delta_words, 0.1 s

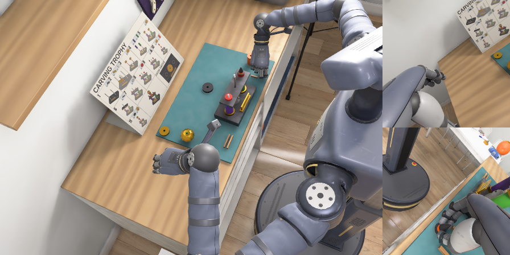R 141 1289 907, 0 100 0, -13 0 -99, 9, tips 15 35 123, 23 60 125, 6 58 124, -10 40 60, -21 40 54. L -161 953 361, 0 100 0, 91 0 -41, 96, tips 15 12 123, 21 -106 124, 4 -106 125, -13 -107 122, -28 -104 102. Base. Camera 2114, -12 88 45, 99 13 0

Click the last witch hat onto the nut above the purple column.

R up 22 near 2 cw 1 close 9t501509497i499494498m500496499r500501498l500500499 L right 0 B500500500
